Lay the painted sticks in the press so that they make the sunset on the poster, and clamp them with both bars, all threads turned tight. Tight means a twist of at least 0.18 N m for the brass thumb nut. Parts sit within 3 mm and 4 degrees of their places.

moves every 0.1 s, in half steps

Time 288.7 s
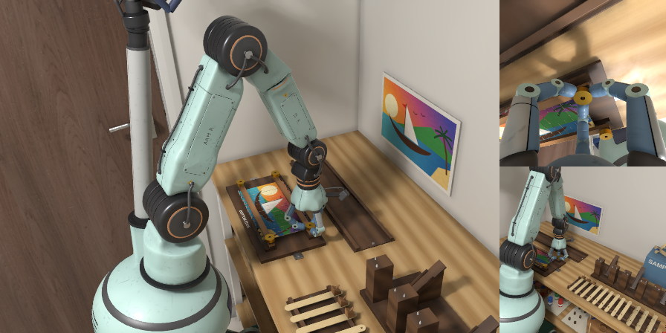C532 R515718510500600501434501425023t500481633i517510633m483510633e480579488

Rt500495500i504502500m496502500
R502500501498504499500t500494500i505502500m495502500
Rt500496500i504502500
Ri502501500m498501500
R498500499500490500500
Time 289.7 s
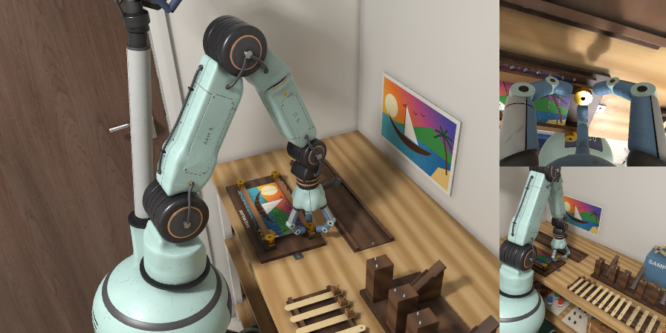C532 R515718510501600500511500401034t500475632i521513633m478512632e479579488

R500500500499388502500
R500500500499390502500
R500500500502390501500
R500500500502390501500
R500500500500390500500
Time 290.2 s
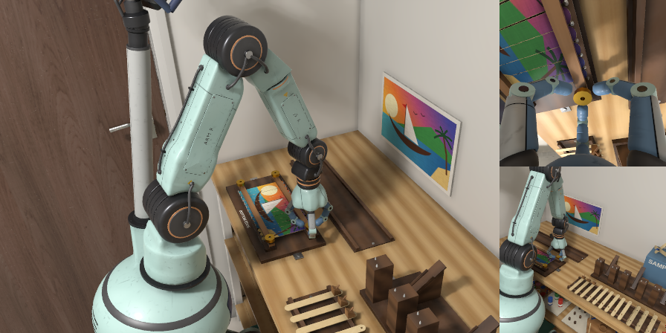C532 R515718510500600500592500460034t500475632i521513633m478512632e480579488

R500500500500390500500
R500500500500390500500
R500500500500390500500
R500500500500390500500
R500500500500390500500
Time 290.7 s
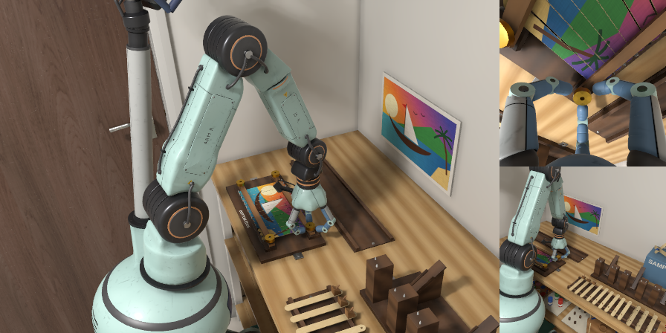C532 R515718510501600500581500559034t500475632i521513633m478512632e480579488

R500500500500388500500
R500500500500390500500
R500500500500390500500
R500500500500392500500
R500500500500390500500
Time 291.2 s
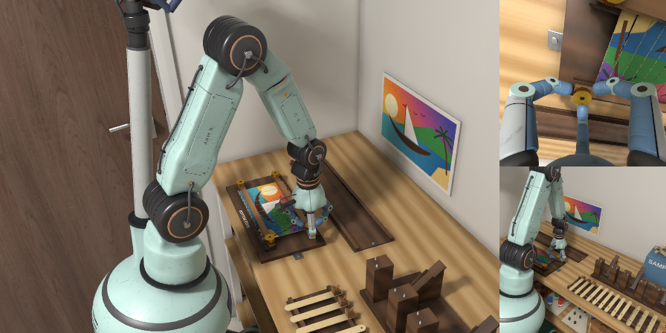C532 R515718510501600500490500599034t500475632i521513633m478512632e480579488

R500500500500390500500
R500500500500388500500
R500500500500390500500
R500500500500392500500
R500500500500390500500
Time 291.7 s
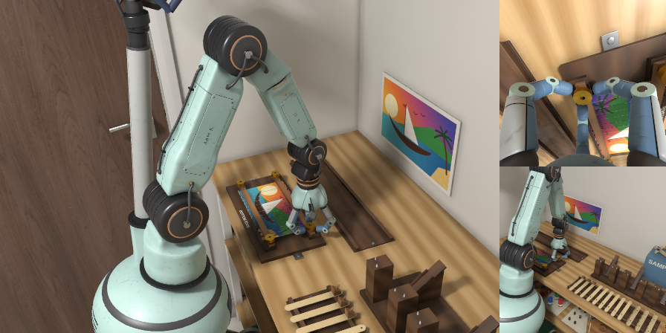C532 R515718510500600500409500541034t500475632i521513633m478512632e480579488

R500500500500388500500t500506500i495497500m504498500
R500500500500388500500
R500500500500398500500m504498500
R500500500500436500500t500503500i495497500m504498500
R500500500500478500500t500498500i500499499m504498500
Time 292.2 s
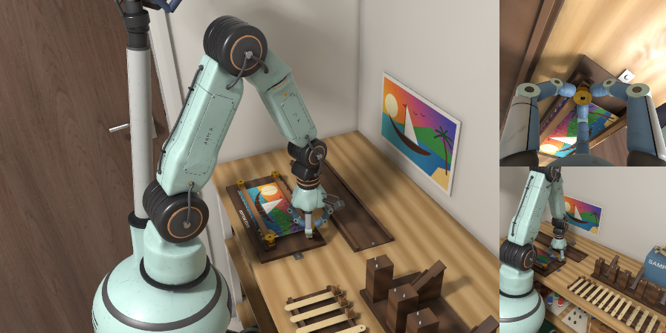C532 R515718510500600500407500462024t500480633i517511634m483510633e480579488

Rm504498500
Rt500501499i496497497m503499498
R502500501500508500500t500506497i491494495m507496495
R502500501500546500500m506497495
R502500501501588498500m506496496
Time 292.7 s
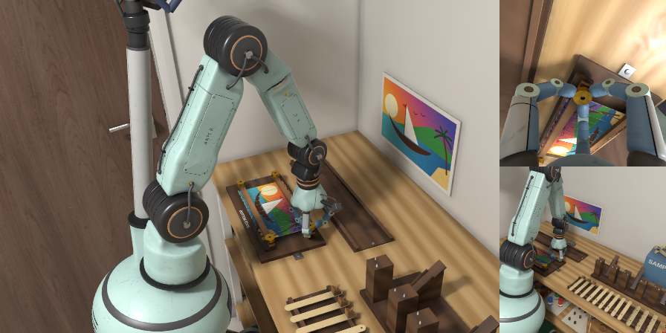C532 R515718510500600500401500485022t500481632i517509633m485509632e480580488

R500500500500606500500t500505497i490494494m507495495
R500500500500610500500t500506497i488494493m508494494
R502500501500612500500t500507496i487494492m510493493
R502498501500612500500t500508496i486493491m511493492
R500500500500612500500t500509495i485492490m512492491
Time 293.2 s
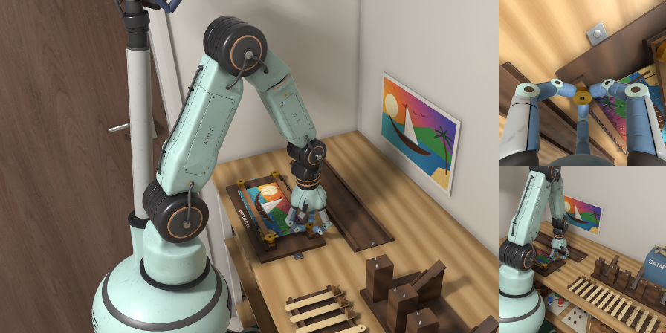C532 R515718510501600500437500578020t500481632i516509632m485509632e480579488

R501500498500610500500
R501498498500610500500
R500500500500612500500
R500500500500612500500
R500498500500612500500
